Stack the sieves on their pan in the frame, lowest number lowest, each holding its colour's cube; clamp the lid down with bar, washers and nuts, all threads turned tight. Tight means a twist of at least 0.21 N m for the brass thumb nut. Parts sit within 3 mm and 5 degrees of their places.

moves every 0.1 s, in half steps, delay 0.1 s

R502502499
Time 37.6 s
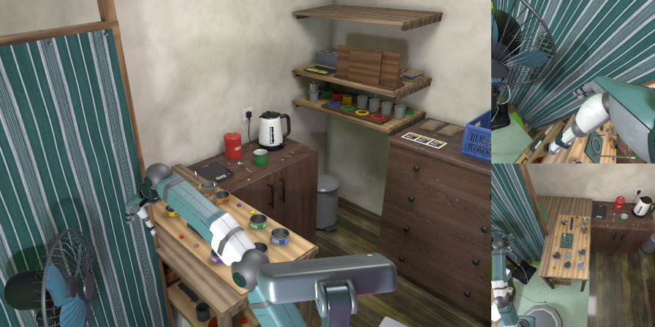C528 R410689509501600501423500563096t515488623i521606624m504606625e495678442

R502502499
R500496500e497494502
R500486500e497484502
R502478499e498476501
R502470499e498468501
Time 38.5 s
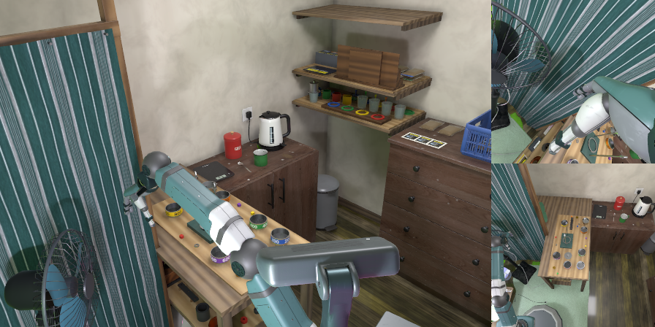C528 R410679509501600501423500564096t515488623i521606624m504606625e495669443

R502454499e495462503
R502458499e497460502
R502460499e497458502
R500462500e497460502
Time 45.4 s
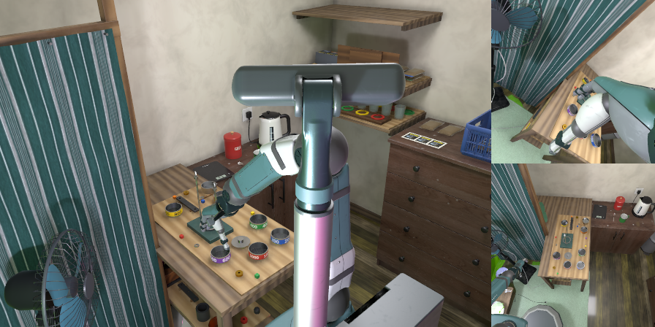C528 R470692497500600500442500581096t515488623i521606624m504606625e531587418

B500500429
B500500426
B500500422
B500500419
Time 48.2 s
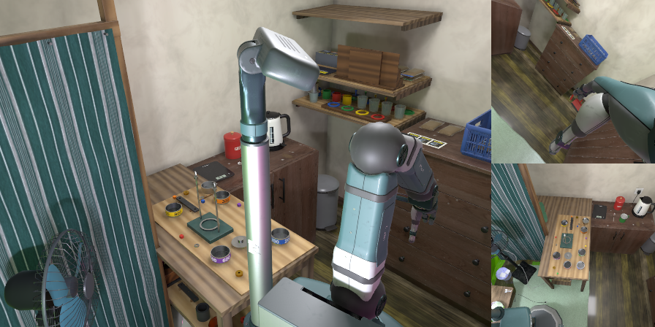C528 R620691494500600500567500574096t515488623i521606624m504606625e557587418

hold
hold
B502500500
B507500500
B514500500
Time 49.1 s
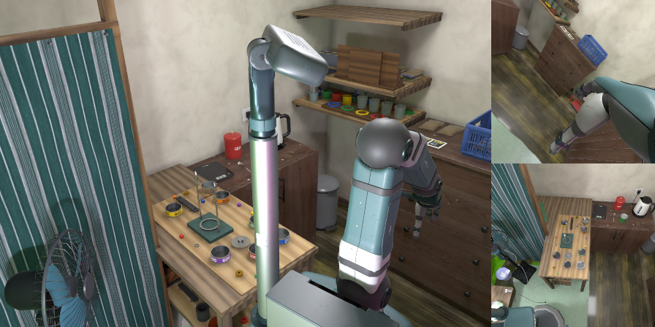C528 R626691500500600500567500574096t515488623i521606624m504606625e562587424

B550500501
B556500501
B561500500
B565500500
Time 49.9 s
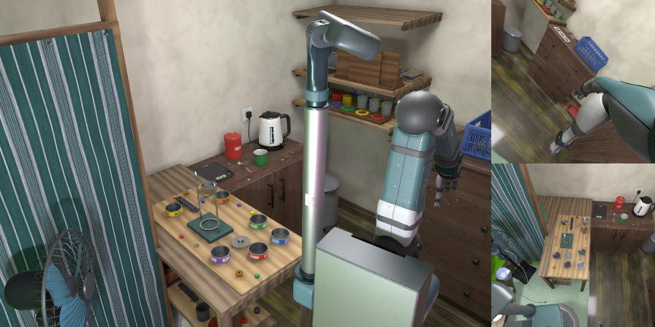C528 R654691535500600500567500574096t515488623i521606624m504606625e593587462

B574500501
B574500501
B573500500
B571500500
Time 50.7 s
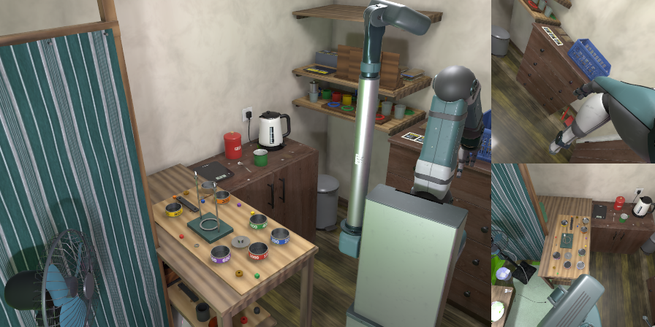C528 R697694588499600499567501575096t515488623i521606624m504606625e630587506

B548500501
B542500500
B536500500
B528500500
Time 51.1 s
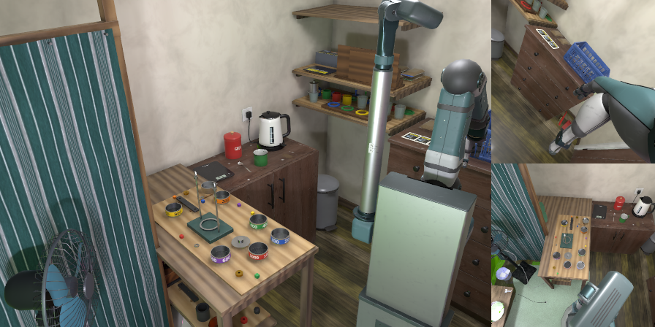C528 R708692602500600500566500575096t515488623i521606624m504606625e641587520

B520500499
B512500499
hold
B503500503
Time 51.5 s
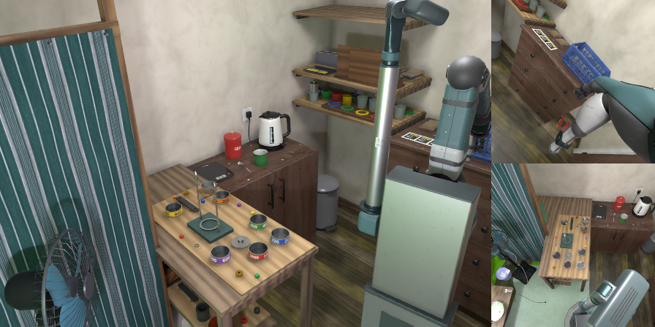C528 R714692609500600500566500575096t515488623i521606624m504606625e647587527

B506500509
B512500516
B517500521
R500502500 B522501527
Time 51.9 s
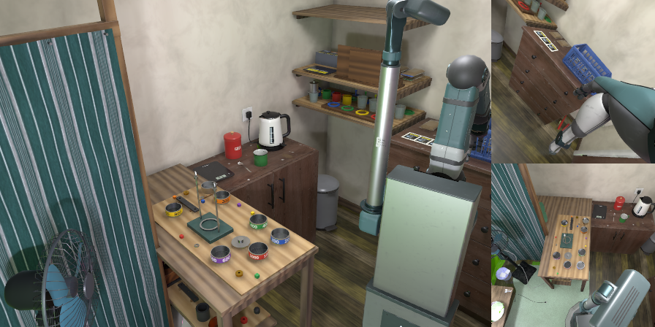C528 R713691611500600500565500576096t515488623i521606624m504606625e649587530

B526501533
R496500498 B530501539
R497502499500500500500 B534501543
B539502549
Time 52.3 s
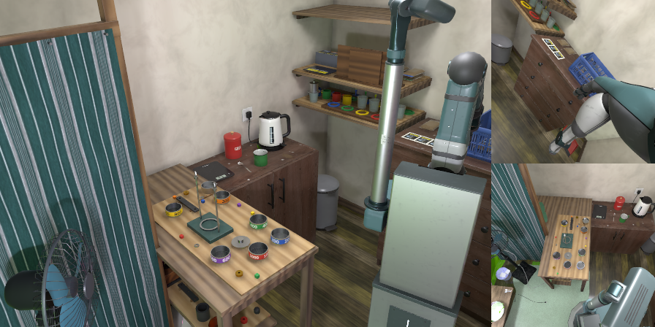C528 R710692627500600500558500582096t515488623i521606624m504606625e654587539

B543502554
R499500498 B546503558
B549503563
B552504568
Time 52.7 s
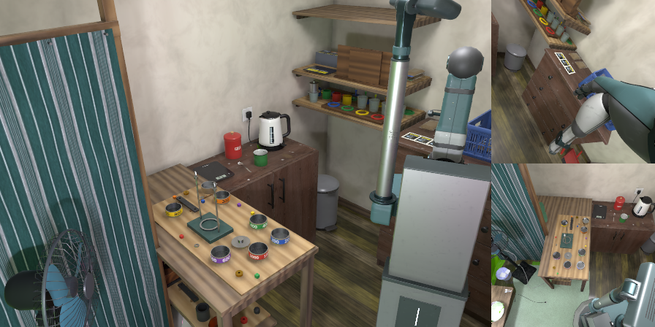C528 R704692648500600500546500589096t515488623i521606624m504606625e660587555

B555504572
B558504575
B561505576
B564505579
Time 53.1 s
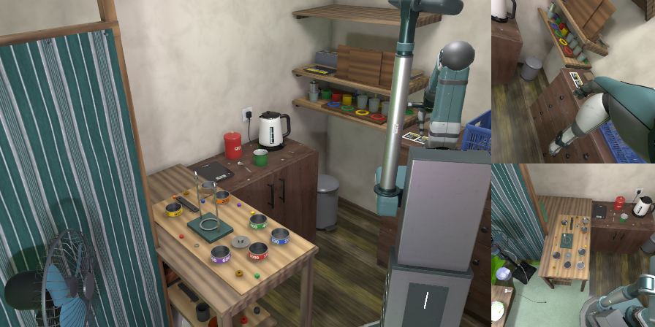C528 R686692681500600500525500597096t515488623i521606624m504606625e664587578

B567505580
B567505581
R499506520 B568506585
B570506587
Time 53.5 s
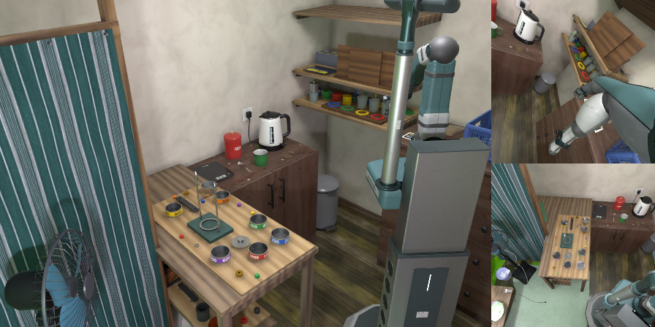C528 R660690707500600501501499600096t515488623i521606624m504606625e663587609

B571506586
B570506587
B569506587
B568506586
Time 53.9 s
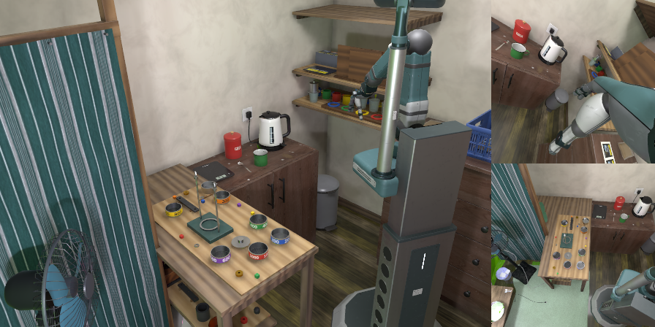C528 R624692734500600500475500597096t515488623i521606624m504606625e654587639

B568506585
B568506585
B566506583
B564506580
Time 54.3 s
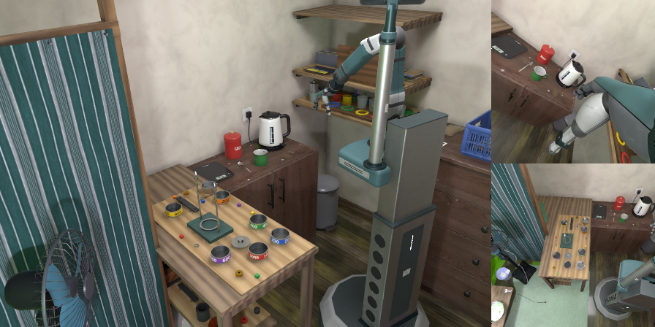C528 R585692748500600500451500587096t515488623i521606624m504606625e637587663

B561505576
B559505572
B557505569
R500500500 B554504565
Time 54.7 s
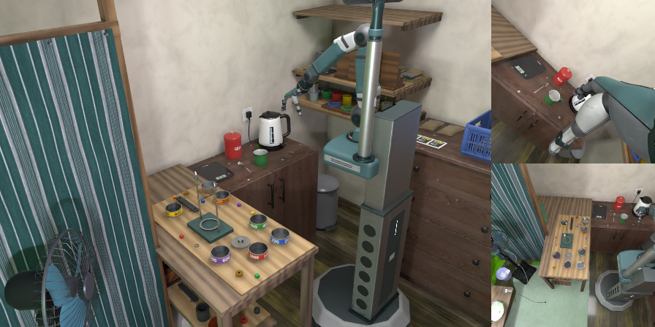C528 R546692752500600500432500573096t515488623i521606624m504606625e618587681

B551504560
B547503556
B543503550
B539502544
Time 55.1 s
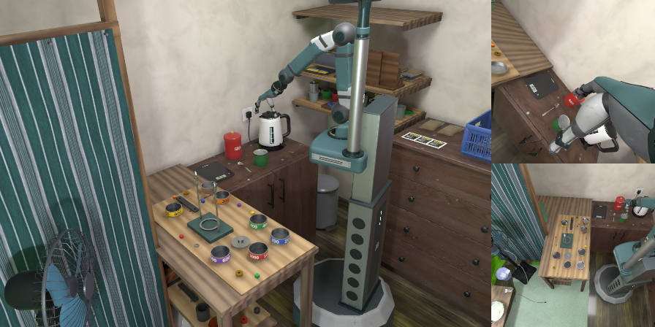C528 R514692747500600500419500559096t515488623i521606624m504606625e598587692

B536502540
B532502534
B527501529
R503498501 B522501522
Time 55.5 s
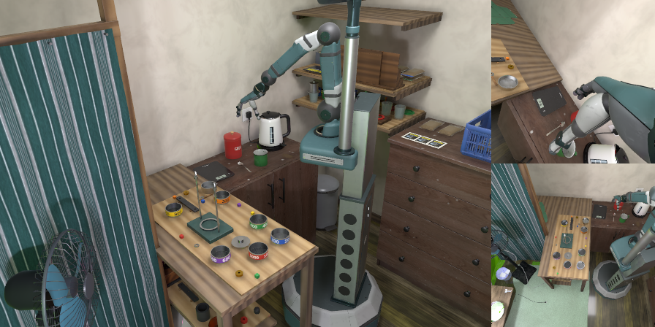C528 R493692741500600500412500547096t515488623i521606624m504606625e583587698

B517501517
B513501513
R500500500 B508501508
B503501504
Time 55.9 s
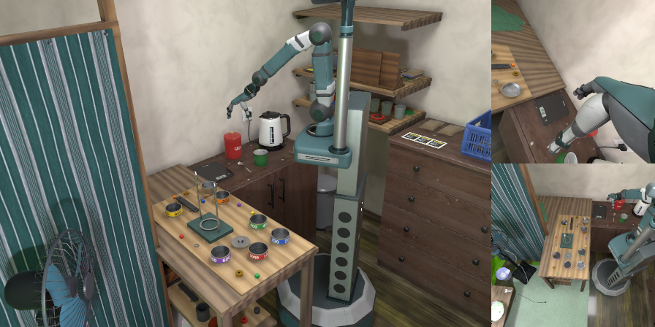C528 R483692738500600500409500542096t515488623i521606624m504606625e576587700

B500501508
B500501521
B500501537
B500501550
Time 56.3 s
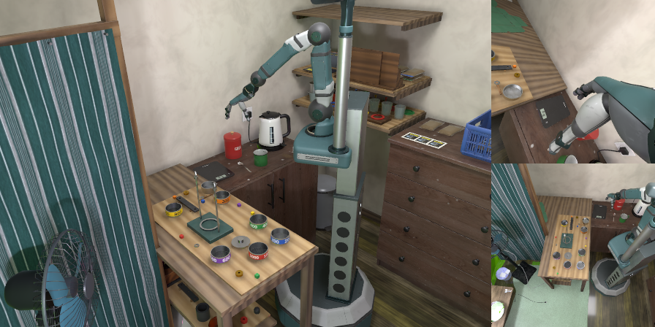C528 R481692735500600500408500539096t515488623i521606624m504606625e575587700

R499500498 B500501561
B500501569
B499501573
B499501577
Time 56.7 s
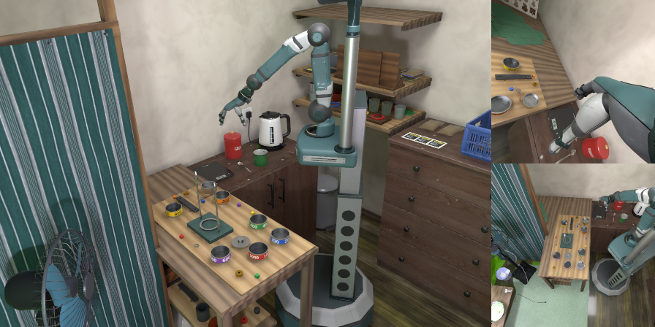C528 R475692716500600500403500524096t515488623i521606624m504606625e573587697

R502500499 B499501577
B499501573
B499501565
B499501557
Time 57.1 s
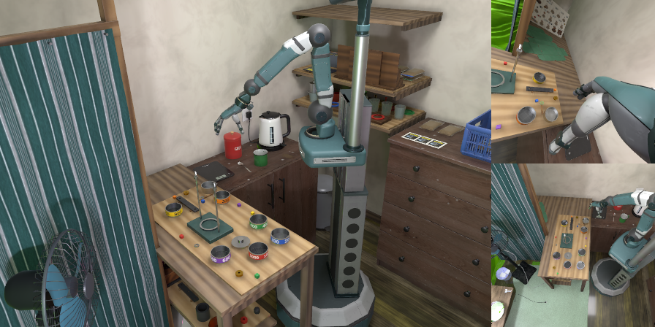C528 R473692690500600500400500502096t515488623i521606624m504606625e573587692

B499501545
R500500500 B499501531
R499500503 B499501516
hold
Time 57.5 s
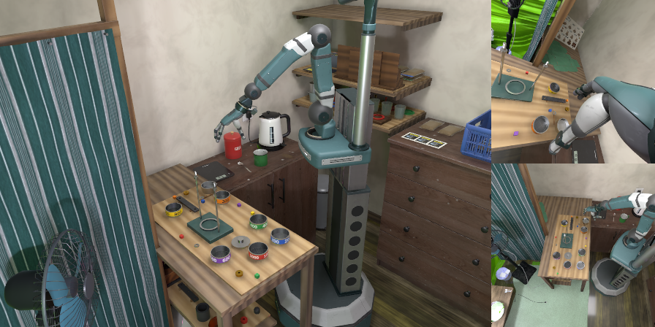C528 R474692673500600500401500488096t515488623i521606624m504606625e573587690

hold
hold
R498502501 B500500500
R490518510500502500500
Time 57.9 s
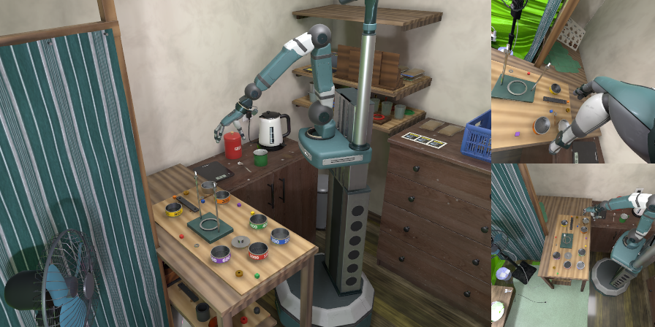C528 R475692673500600500401500487096t515488623i521606624m504606625e573587690

R479536519500506500500
R467558530500510500500
R459572540500512500500
R456580542500512500500
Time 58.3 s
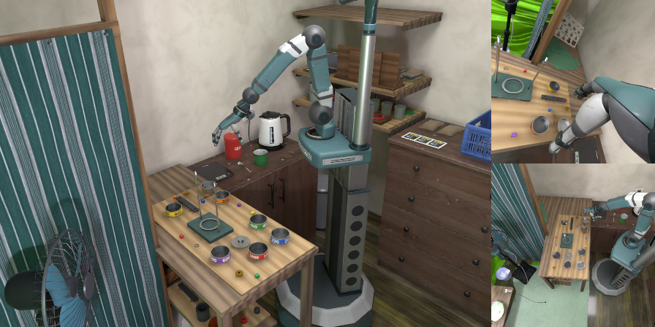C528 R471699676500600500400500491096t515488623i521606624m504606625e565588689

R455580543500510500500
R456580545501510502500
R456580545501510502500
R456582545501510502500
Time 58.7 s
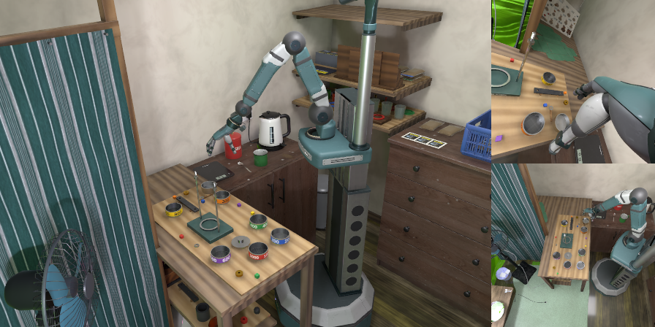C528 R462715685501600500400501499096t515488623i521606624m504606625e545594690

R456582545501510502500
R456580545501510502500
R456580545501510502500
R457580544500508500500
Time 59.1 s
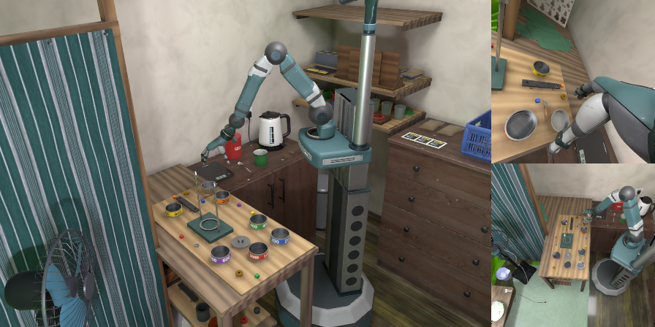C528 R453731692500600500400500505096t515488623i521606624m504606625e526604693

R459580543500508500500
R461576539501506502500
R467572533501506502500
R477558523
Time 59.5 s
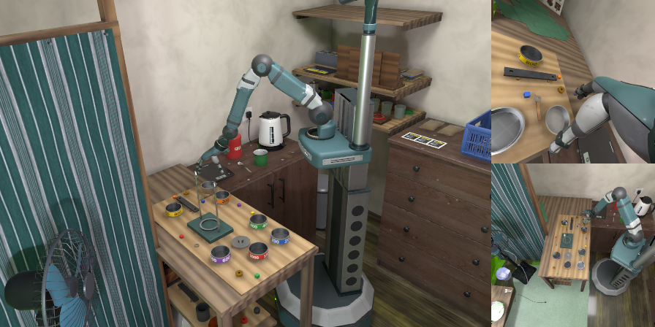C528 R444749702501600500401501512096t515488623i521606624m504606625e512618698

R487542513
R495520506
R499506503
hold
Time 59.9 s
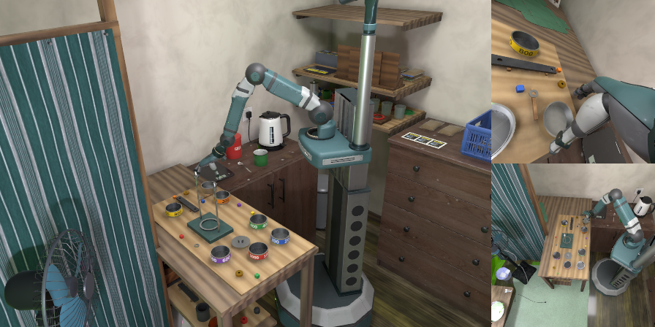C528 R440759705500600500401500513096t515488623i521606624m504606625e507626700

hold
hold
Ri499500500m500493500
Ri497500500m500467494
Ri495500500m501444473
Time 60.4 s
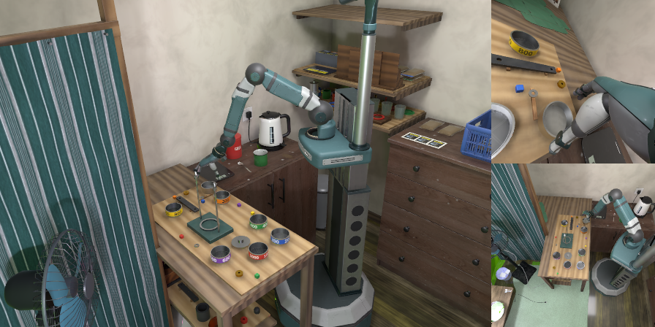C528 R440759705500600500401500513096t515488623i521606624m504602625e507626700

Ri495500500m502448457
Rm502471460
Rm501491477
Rm500497491
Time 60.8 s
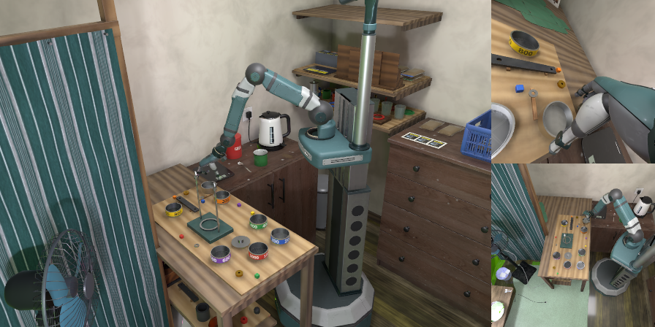C528 R440759705500600500401500513072t515488623i515605624m506545582e507626700

Rm500499494
hold
hold
hold
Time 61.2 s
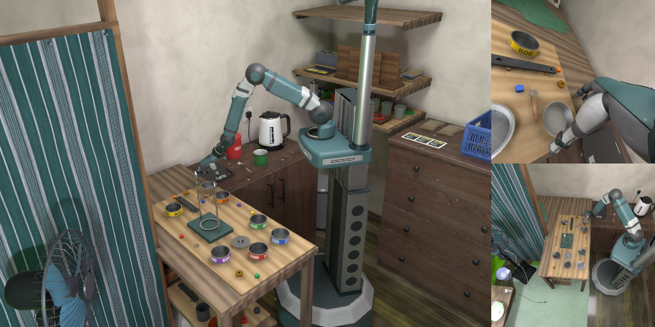C528 R440759705500600500401500513071t515488623i515605624m506543574e507626700

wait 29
R500518500498502501500
R500536500
R500550500
R498552501
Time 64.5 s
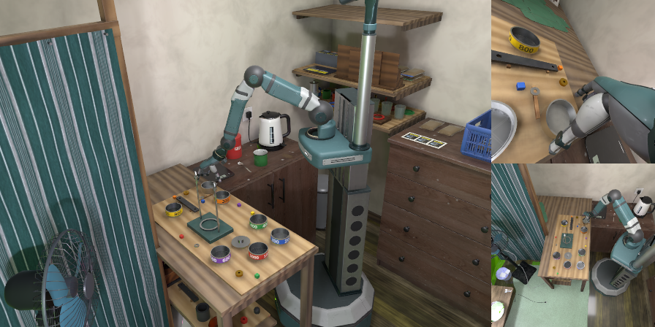C528 R440764705500600500401500514071t515488623i515605624m506543574e505629700

R500542500
R500524500
R500510500
hold
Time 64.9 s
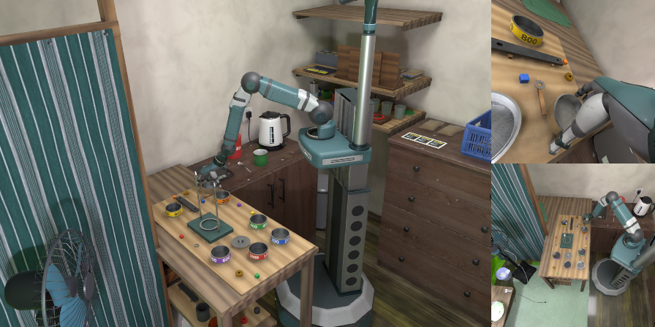C528 R440771705500600500401500514071t515488623i515605624m506543574e501636701

hold
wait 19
Rt500509502i500485502
Rt500512502i500483502
Rt500512501i500485501
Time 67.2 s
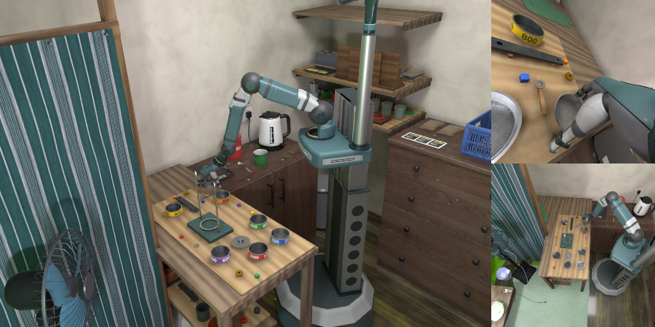C528 R440771705500600500401500514063t515492624i515597625m506543574e501637701

Rt500511500i500490500
Rt500501500i500499500
Rt500510501i501488500m500500498
Rt501522502i502477499m500500497
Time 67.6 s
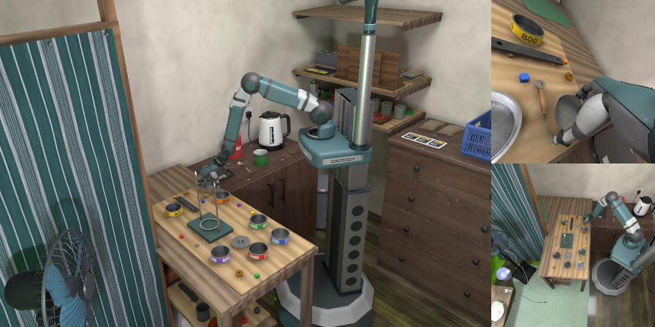C528 R440771705500600500401500514052t515499624i515590625m506543574e501637701

Rt501529500i502471497m500500497
R500498500m500500497
R500496500t501530498i502470496m501500497
R502486499m501500497
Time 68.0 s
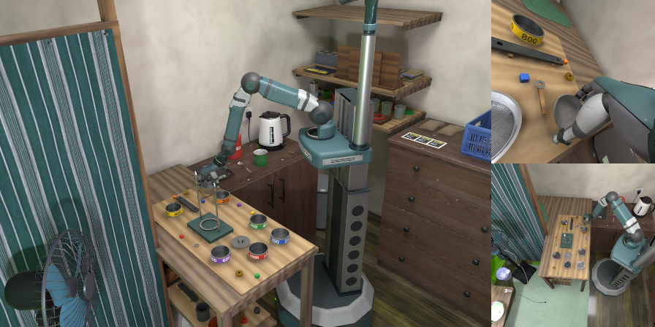C528 R440771705500600500401500514050t515500625i516588626m506543571e501637701

R502466496m500500497
R505448482500496500500
R512438453500490500500m500500497
R518442424499486498500
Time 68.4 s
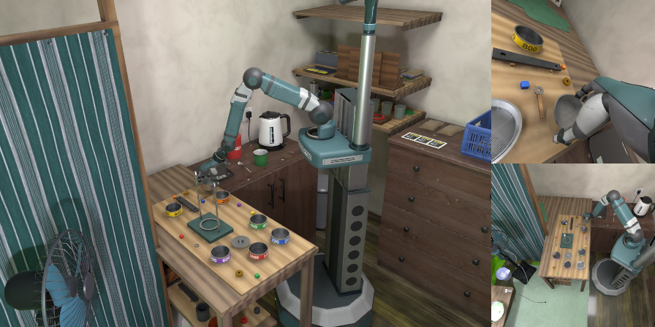C528 R441763703499600500401499512050t515501625i516588626m506543567e504631700

R523456406497484499500m500500497
R527470399497484499500
R528482396496482501500
R530490395496482501500m500501499
